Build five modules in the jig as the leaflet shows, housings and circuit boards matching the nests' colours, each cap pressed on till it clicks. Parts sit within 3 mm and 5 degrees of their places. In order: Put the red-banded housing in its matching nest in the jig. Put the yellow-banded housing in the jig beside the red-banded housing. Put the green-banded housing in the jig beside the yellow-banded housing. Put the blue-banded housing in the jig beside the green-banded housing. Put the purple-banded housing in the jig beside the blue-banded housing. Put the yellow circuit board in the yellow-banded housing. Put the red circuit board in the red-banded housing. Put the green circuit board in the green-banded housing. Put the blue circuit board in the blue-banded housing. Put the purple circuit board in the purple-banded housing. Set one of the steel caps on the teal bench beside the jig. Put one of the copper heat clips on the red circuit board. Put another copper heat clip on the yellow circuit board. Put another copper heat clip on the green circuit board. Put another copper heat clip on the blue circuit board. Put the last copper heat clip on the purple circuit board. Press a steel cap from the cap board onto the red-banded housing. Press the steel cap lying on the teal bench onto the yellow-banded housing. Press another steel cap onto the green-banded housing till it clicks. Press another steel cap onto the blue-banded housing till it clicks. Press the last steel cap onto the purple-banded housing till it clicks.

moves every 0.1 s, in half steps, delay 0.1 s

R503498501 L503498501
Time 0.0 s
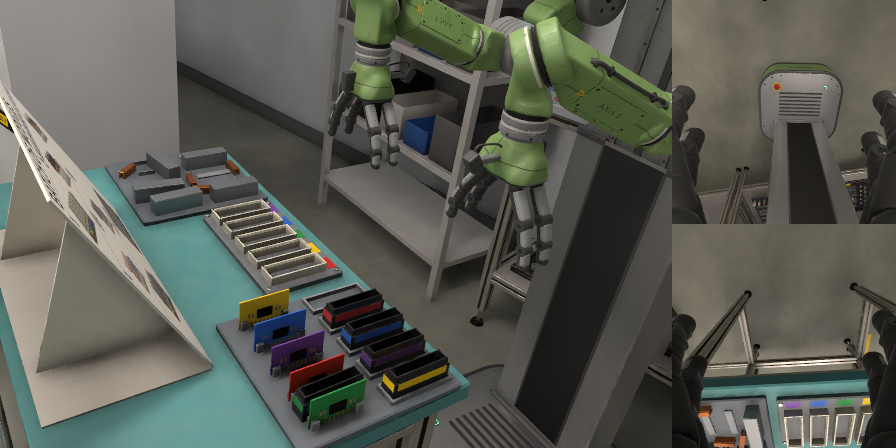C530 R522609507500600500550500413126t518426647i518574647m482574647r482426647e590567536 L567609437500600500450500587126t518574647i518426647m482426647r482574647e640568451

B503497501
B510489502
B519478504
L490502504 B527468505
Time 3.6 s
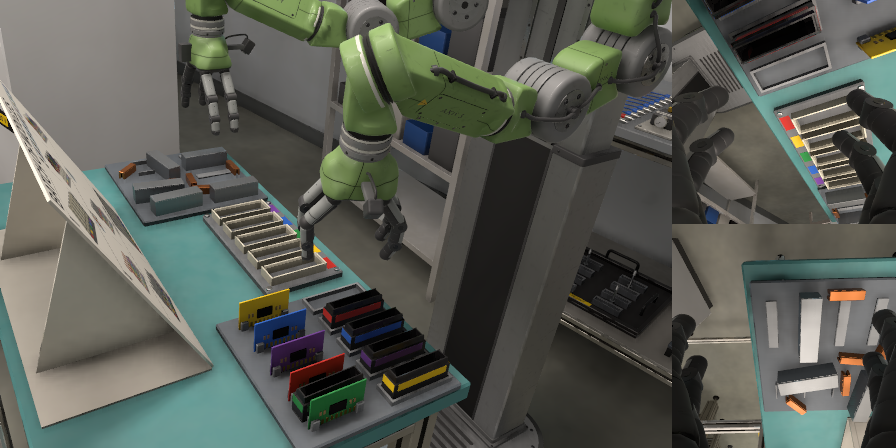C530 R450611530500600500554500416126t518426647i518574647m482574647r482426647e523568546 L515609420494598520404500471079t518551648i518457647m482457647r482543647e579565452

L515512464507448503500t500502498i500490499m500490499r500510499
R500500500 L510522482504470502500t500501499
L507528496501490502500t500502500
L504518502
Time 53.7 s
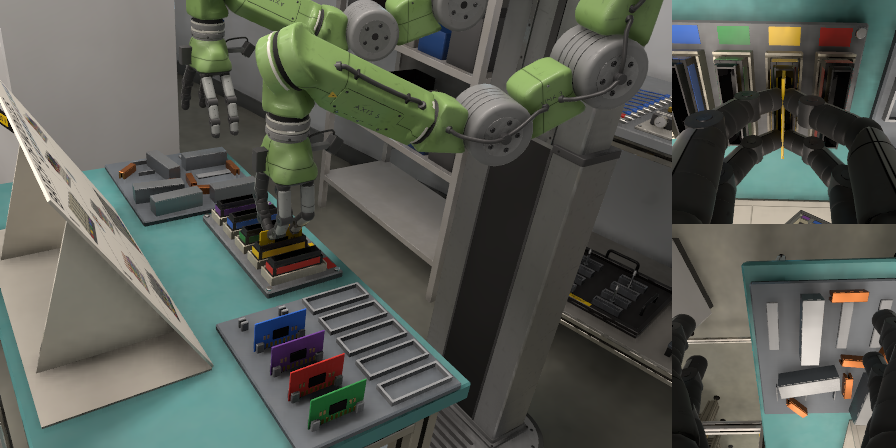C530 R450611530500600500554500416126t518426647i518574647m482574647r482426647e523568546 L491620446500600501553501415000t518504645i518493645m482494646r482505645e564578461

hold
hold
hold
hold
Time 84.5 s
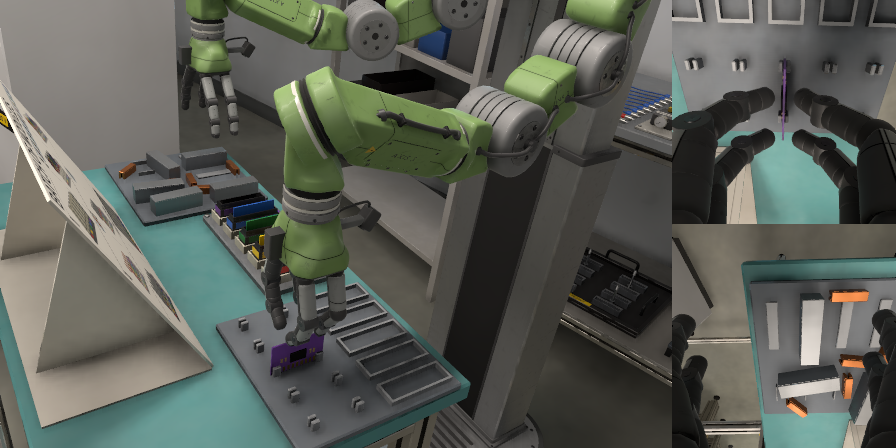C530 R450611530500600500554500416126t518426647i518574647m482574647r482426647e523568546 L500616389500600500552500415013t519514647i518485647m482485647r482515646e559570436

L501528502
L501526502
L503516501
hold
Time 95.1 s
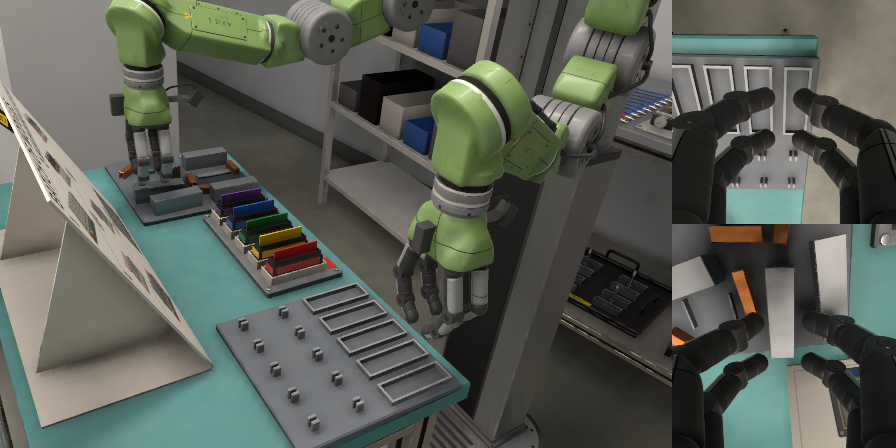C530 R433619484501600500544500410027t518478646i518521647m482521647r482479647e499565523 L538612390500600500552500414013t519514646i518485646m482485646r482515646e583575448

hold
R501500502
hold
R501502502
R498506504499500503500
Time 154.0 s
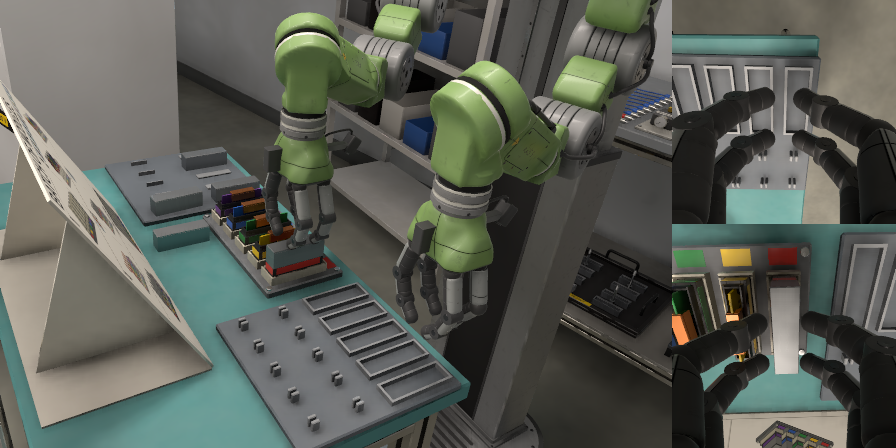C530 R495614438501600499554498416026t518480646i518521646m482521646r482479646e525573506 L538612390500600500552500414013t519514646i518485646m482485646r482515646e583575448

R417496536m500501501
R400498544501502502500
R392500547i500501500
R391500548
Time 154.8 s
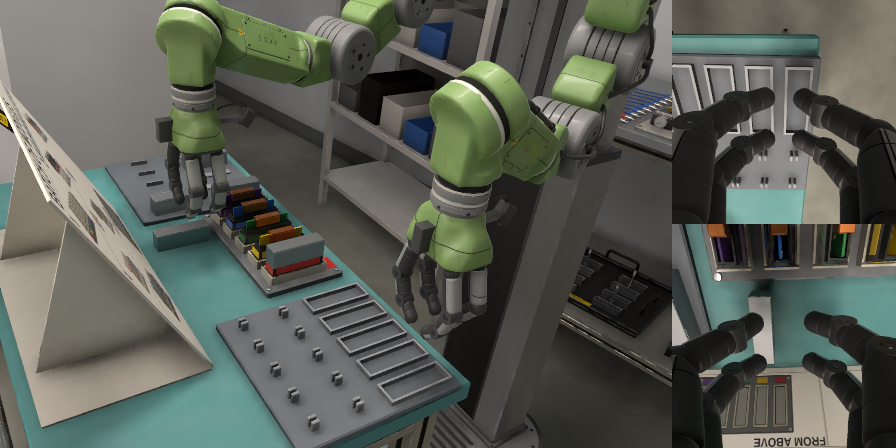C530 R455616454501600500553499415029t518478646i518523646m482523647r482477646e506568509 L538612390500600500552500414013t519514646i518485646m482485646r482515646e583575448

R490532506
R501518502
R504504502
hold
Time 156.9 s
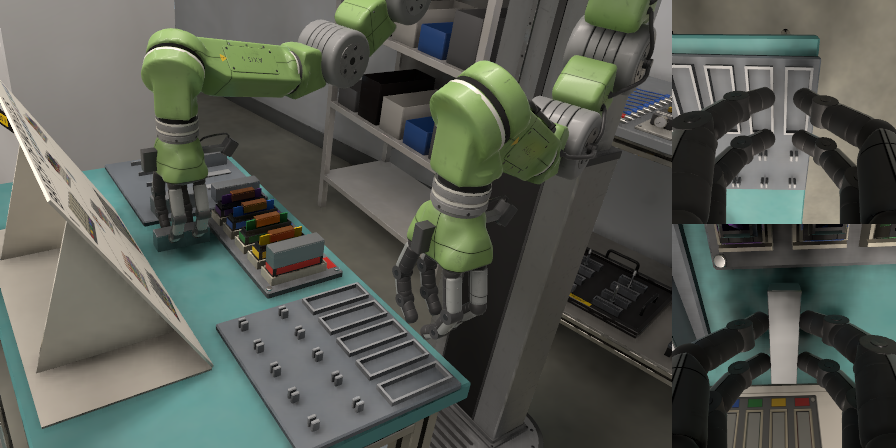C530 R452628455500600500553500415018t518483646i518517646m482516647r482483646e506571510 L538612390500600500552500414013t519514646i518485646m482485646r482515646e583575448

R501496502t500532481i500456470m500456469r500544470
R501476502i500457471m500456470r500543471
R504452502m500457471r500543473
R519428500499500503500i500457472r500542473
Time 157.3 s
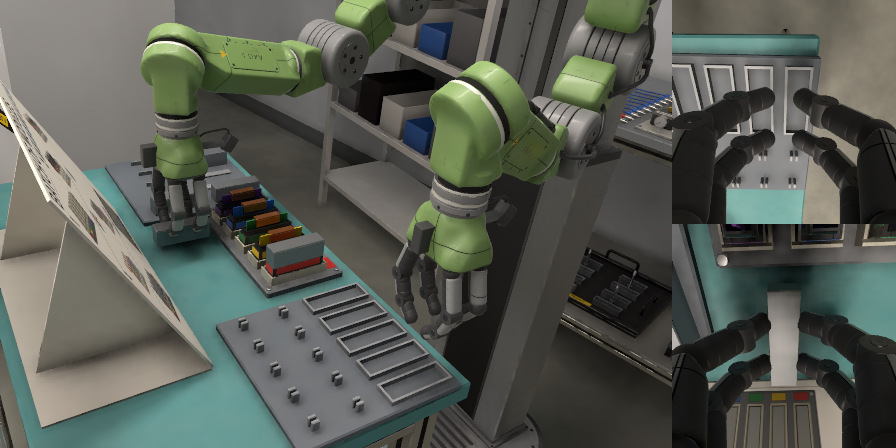C530 R452623455500600500553500415016t518485646i518516646m482516646r482483645e506570510 L538612390500600500552500414013t519514646i518485646m482485646r482515646e583575448

R539416494
R572436487499500503500
R603466480498500504500
R622488475496500505500
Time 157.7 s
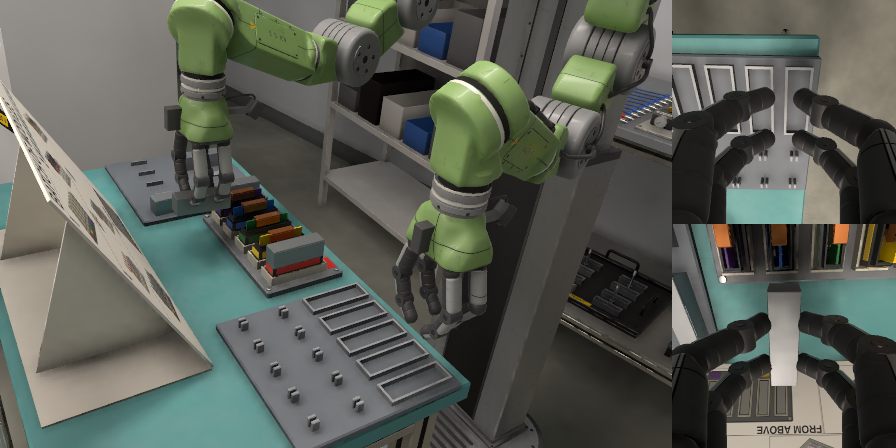C530 R466610452496600498553500415016t518485646i518517646m482516646r482484645e515571511 L538612390500600500552500414013t519514646i518485646m482485646r482515646e583575448

R623496474496498505500
R606500480498498504500
R580502485499500503500
R547508492
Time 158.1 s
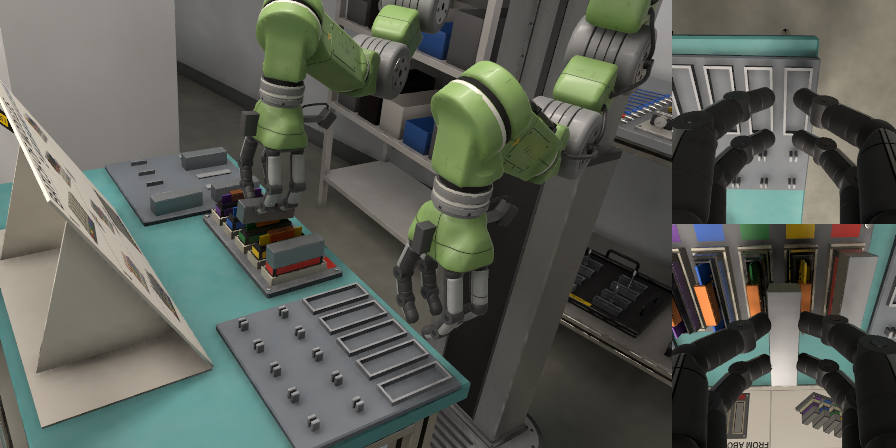C530 R489609447492600495553500415016t518485646i518517646m482516646r482484645e527576513 L538612390500600500552500414013t519514646i518485646m482485646r482515646e583575447

R519512497
R506510501
Re502496506
hold
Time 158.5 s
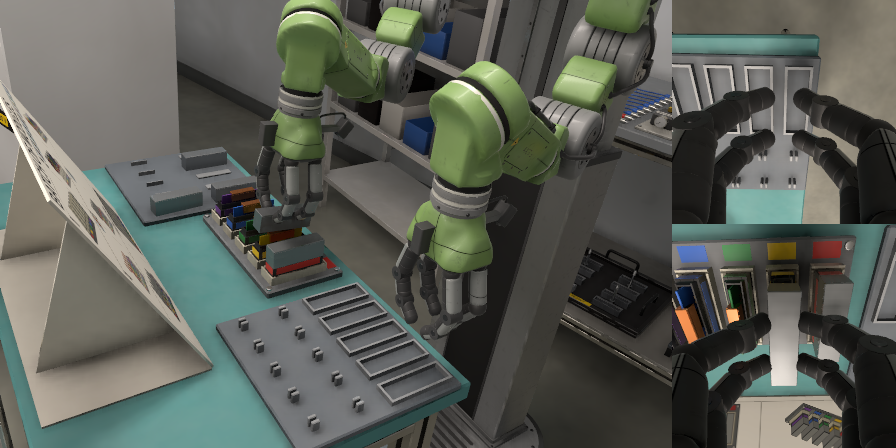C530 R491611446492600496553500415016t518485646i518517646m482516646r482484645e528577514 L538612390500600500552500414013t519514646i518485646m482485646r482515646e583575447

hold
R502498503498500501500
hold
R500506504499498498500
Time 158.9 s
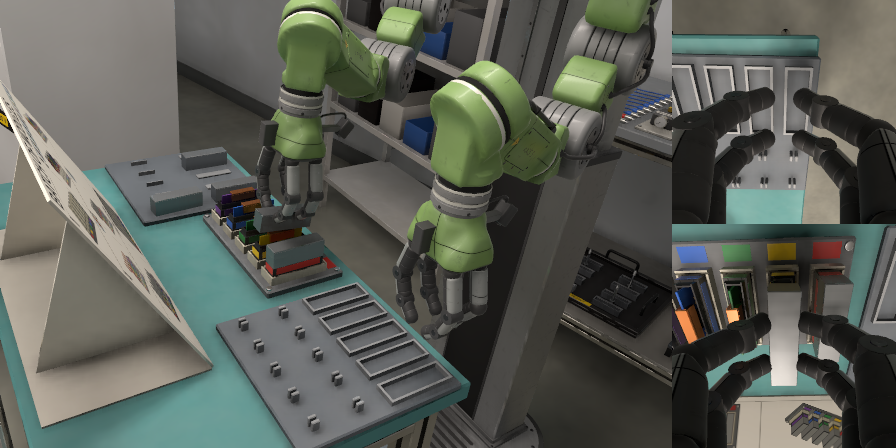C530 R491611446492600495553500415016t518485646i518517646m482516646r482484645e528577514 L538612390500600500552500414013t519514646i518485646m482485646r482515646e583575448

R500518504497494499500
R502522503497494499500
R502518503
R499512503
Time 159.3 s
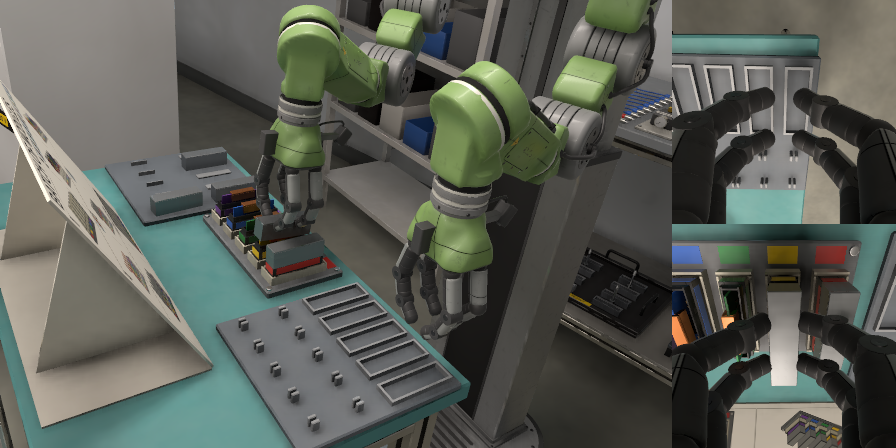C530 R492616447493600494556499417016t518485646i518517646m482516646r482484645e529579516 L538612390500600500552500414013t519514646i518485646m482485646r482515646e583575447

R498510501
R497506499502500496500
R496506500505500492500
R496510500505500490500
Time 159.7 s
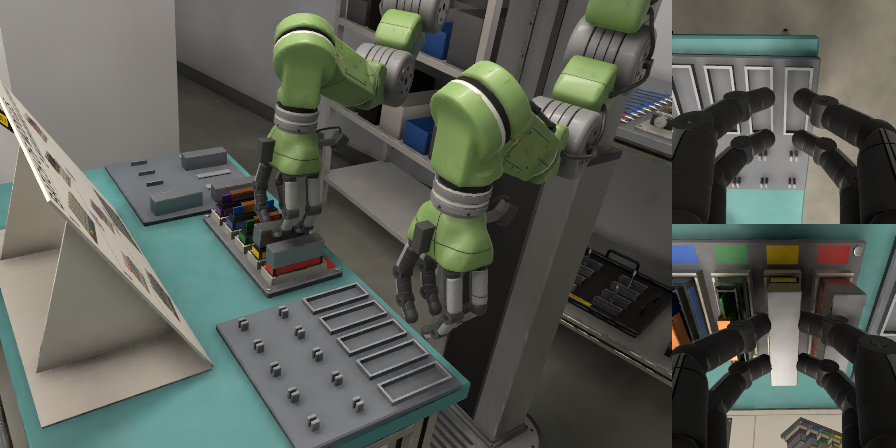C530 R491618446496600496556499417016t518485646i518517646m482516646r482484645e527579514 L538612390500600500552500414013t519514646i518485646m482485646r482515646e583575448

R498514501505500492500
R501516502504500495500
R502522503
R500524504
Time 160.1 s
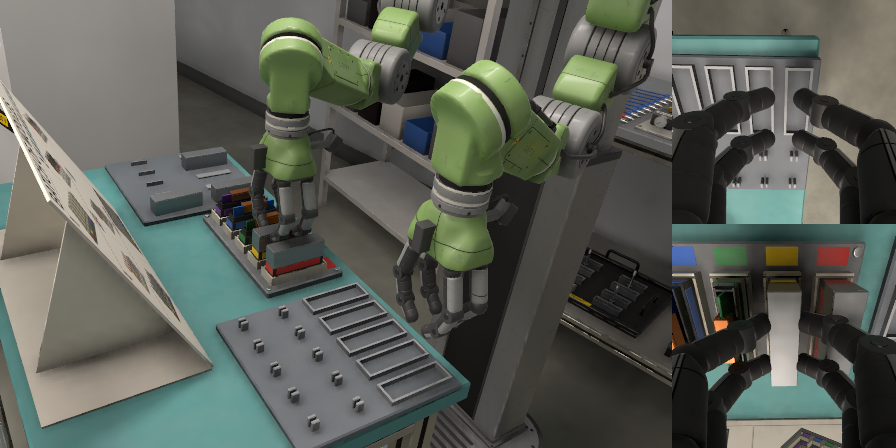C530 R491619446500600498556498417016t518485645i518516646m482516646r482484645e525577512 L538612391499600500552500414013t519514646i518485646m482485646r482515646e583575447

R500524504
R502520503
R503510505
R502504506
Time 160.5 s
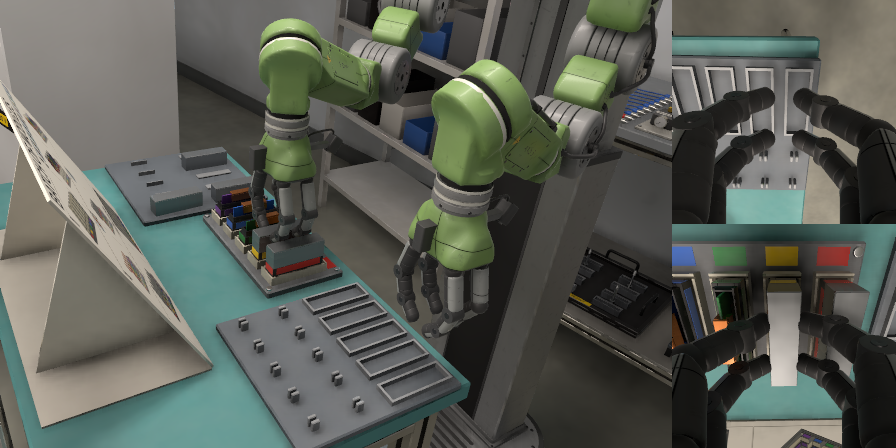C530 R491619446500600498556498417016t518485645i518516646m482516646r482484645e525577512 L538612391500600500552500414013t519514646i518485646m482485646r482515646e583575447

R502502503
R502500503
hold
hold
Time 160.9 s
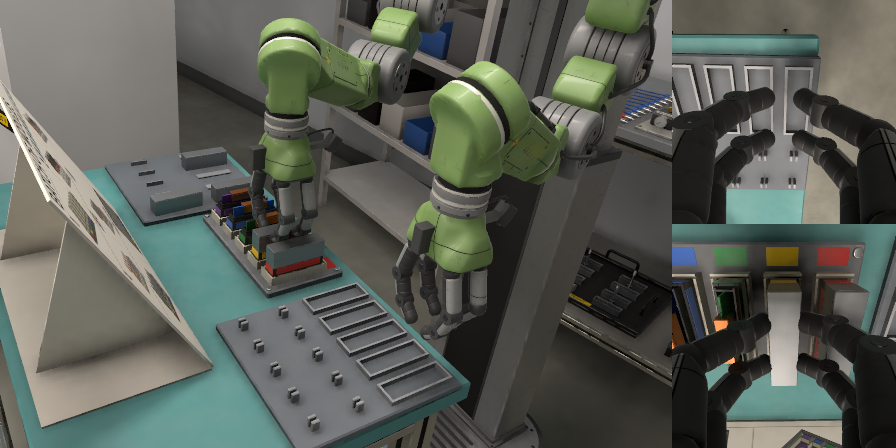C530 R491619446501600499556499417016t518485645i518517646m482516646r482484645e525577512 L538612390500600500552500414013t519514646i518485646m482485646r482515646e583575447

hold
Rt500516493i500476489m500475489r500524490
Rt500501500i500499500m500499500r500501500
Rt500499500i500501500m500501500r500499500
Rt500499500i500501500m500501500
Rt500499500i500501500m500501500r500499500
Rt500498500i500502500m500502500r500498500
hold
Ri500502500m500503500
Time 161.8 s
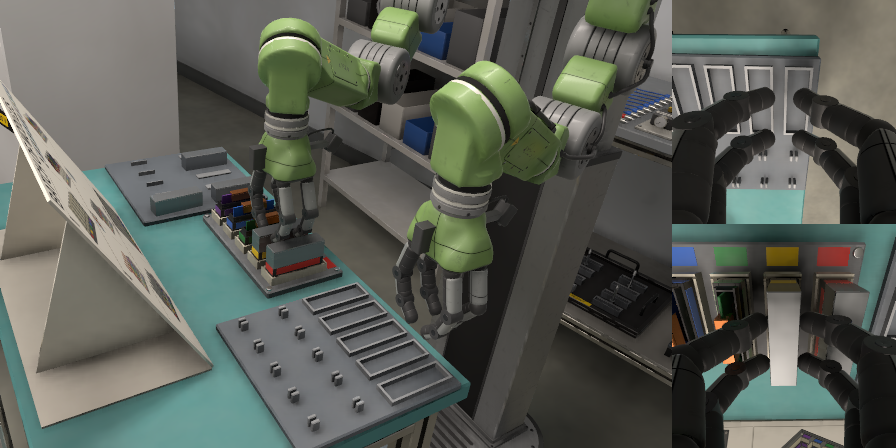C530 R491619446501600499556498417023t518480646i518519646m482518646r482479646e526577512 L538612390500600500552500414013t519514646i518485646m482485646r482515646e583575447

Ri500503500m500503500
R502500503
R502490503
R502470503
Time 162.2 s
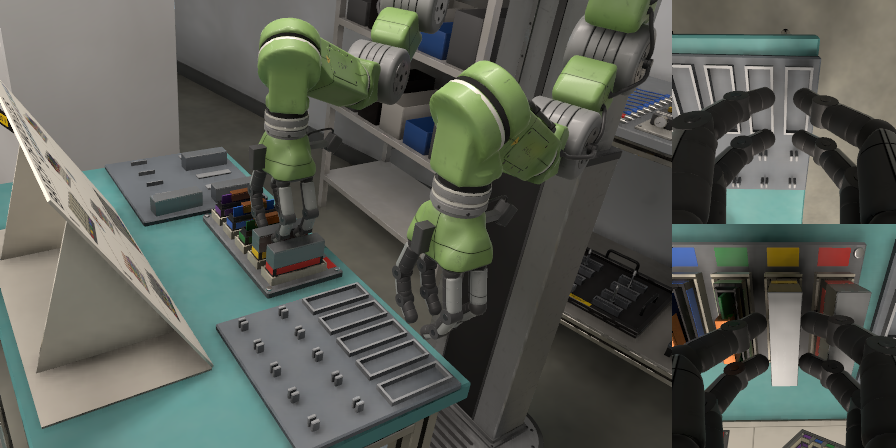C530 R491618446501600499556498417025t518480646i518521646m482520646r482479646e526577512 L538612390500600500552500414013t519514646i518485646m482485646r482515646e583575448

R493464507m500502500
R479472518t500498500r500499500
R456486535500498500500r500498500
R426494554t500498501
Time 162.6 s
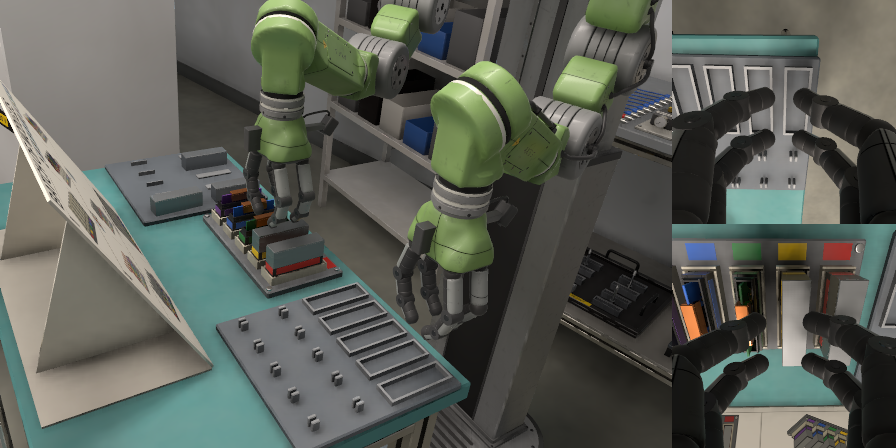C530 R486613450500600498556499417027t518479646i518522646m482522646r482478646e523575513 L538612390500600500552500414013t519514646i518485646m482485646r482515646e583575447

R405498567r500499501
R396500575501498502500i500501501
R395500576t500499500
R396498575501498502500
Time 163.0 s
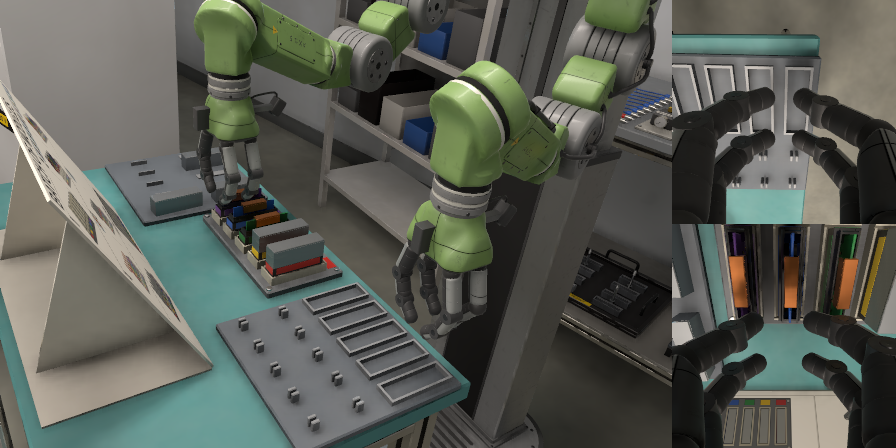C530 R463613465500600499557499418029t518478647i518523647m482522646r482477647e515573519 L538612390500600500552500414013t519514646i518485646m482485646r482515646e583575447

R406504569
R425514557501498502500
R451526538
R477534519
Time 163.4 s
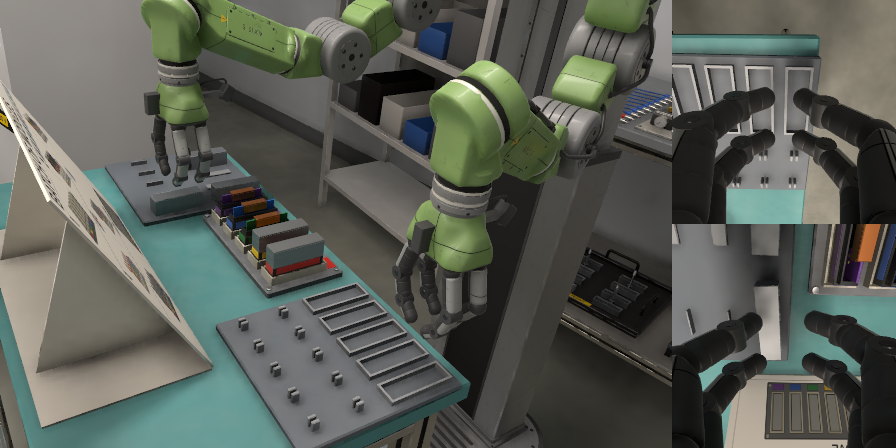C530 R445617478501600499558499419030t518477647i518523647m482522646r482477647e506572522 L538612390500600500552500414013t519514646i518485646m482485646r482515646e583575448

R494528506
R501512502
R503500501501500502500
R503498501
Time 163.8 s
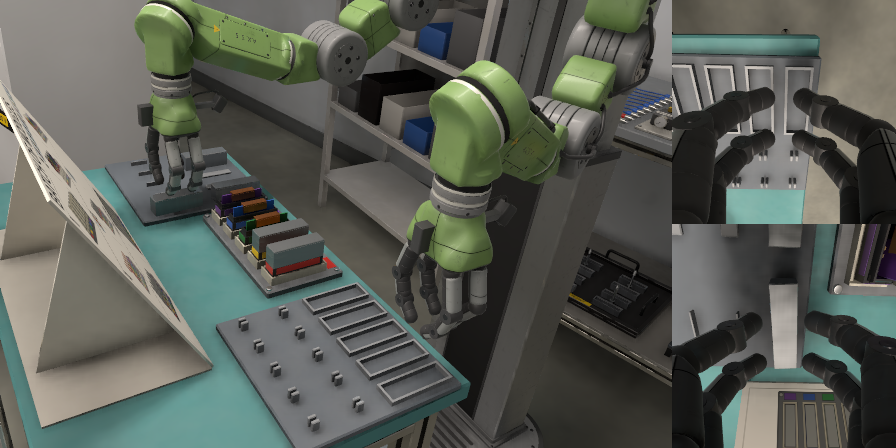C530 R445620478500600500558500419030t518477647i518523647m482522646r482477647e506574522 L538612390500600500552500414013t519514646i518485646m482485646r482515646e583575448

hold
R501506502
R501520502
R503526501
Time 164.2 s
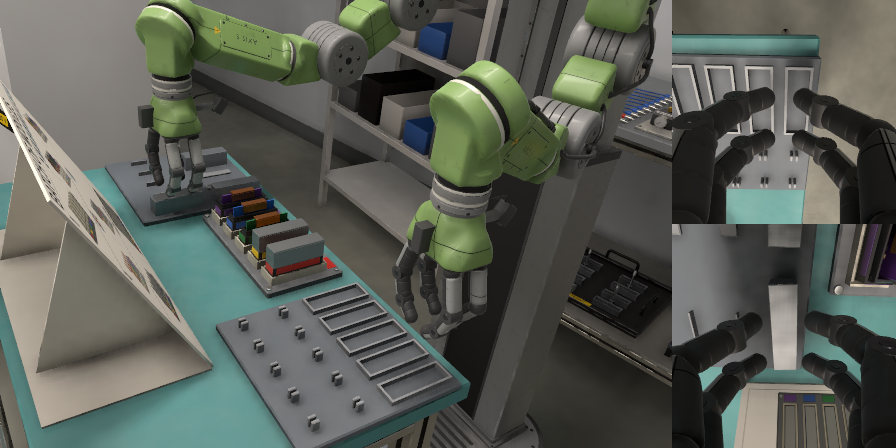C530 R445622478500600500558500419030t518477647i518523647m482522646r482477647e507574522 L538612390500600500552500414013t519514646i518485646m482485646r482515646e583575448

R503520501
R503512501
hold
hold
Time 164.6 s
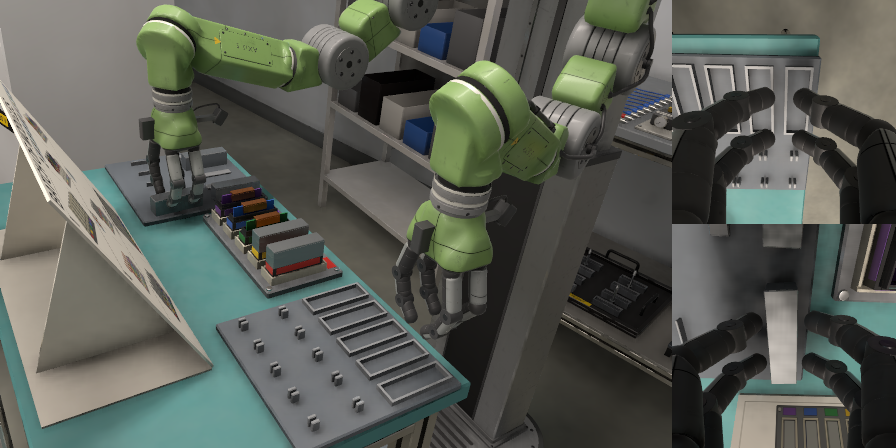C530 R445625478500600500558500419030t518477647i518523647m482522646r482477647e507575523 L538612390500600500552500414013t519514646i518485646m482485646r482515646e583575448

hold
Rt500503500i500496500m500498501r500504500
Rt500505500i500494500m500496501r500506500
Rt500505500i500494500m500496500r500506500
Rt500505500i500494500m500494500r500506500
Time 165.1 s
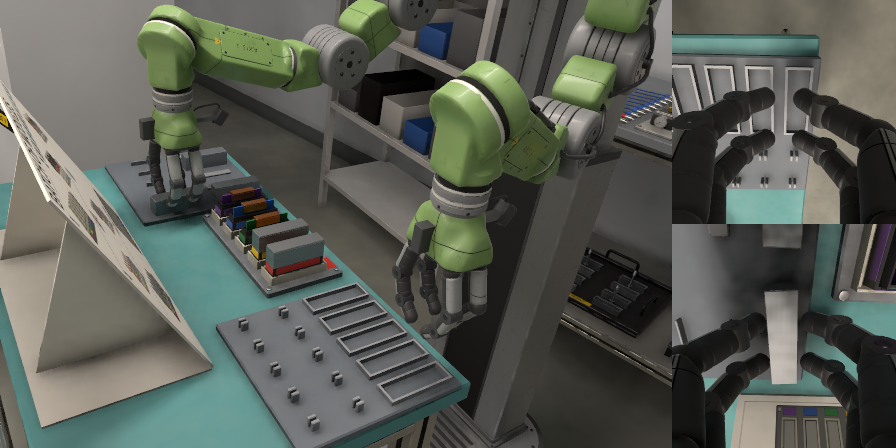C530 R445625478500600500558500419022t519481647i518519647m482519647r482482647e507576523 L538612390500600500552500414013t519514646i518485646m482485646r482515646e583575448

Rt500503500i500499500m500494500r500501500
Rt500506498i500489496m500490497r500511496
Rt500519491i500472486m500473486r500528486
Rt500530484i500458474m500460474r500542473
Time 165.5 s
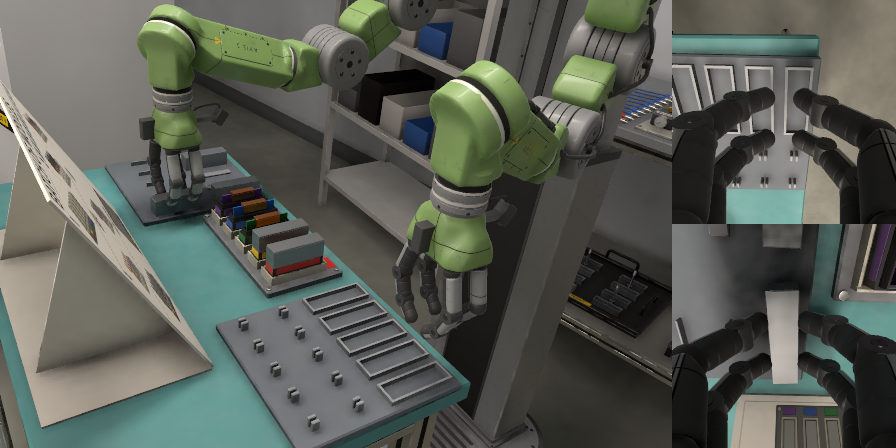C530 R445625478500600500558500419017t519483646i518516646m482516646r482483647e507576523 L538612390500600500552500414013t519514646i518485646m482485646r482515646e583575448

R501494502t500532481i500456470m500457471r500545469
R506476501i500457471m500458472
R512456497r500544470
R534434483499502503500
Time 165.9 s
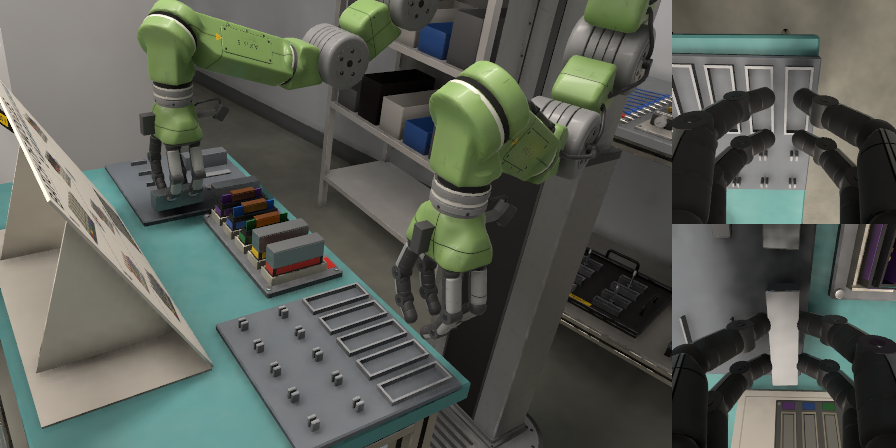C530 R446621477500600500558500419016t519484646i518516646m482516646r482484646e507574522 L538612390500600500552500414013t519514646i518485646m482485646r482515646e583575448

R561422469498504504500t500530483
R588442456498504504500
R607470444498504504500
R612490441496504505500
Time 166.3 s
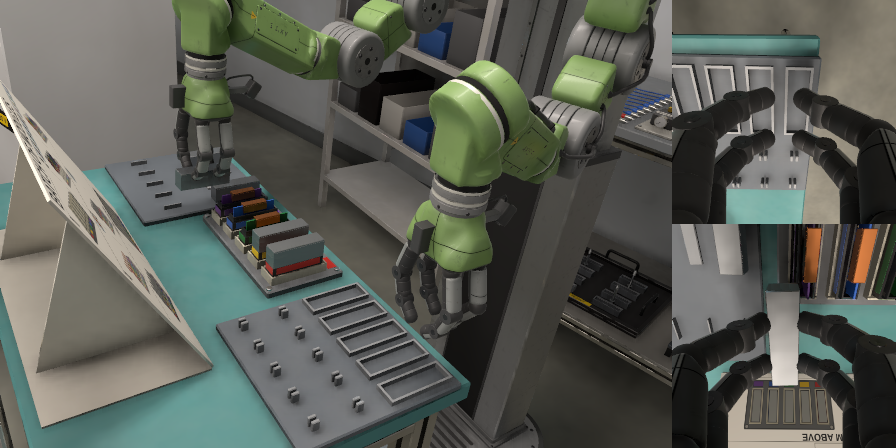C530 R464609468495600498556501417016t519484646i518516646m482516646r482484646e517574521 L538612390500600500552500414013t519514646i518485646m482485646r482515646e583575448

R608498443496504505500
R591502454497504502500
R568502466
R540510481497500499500
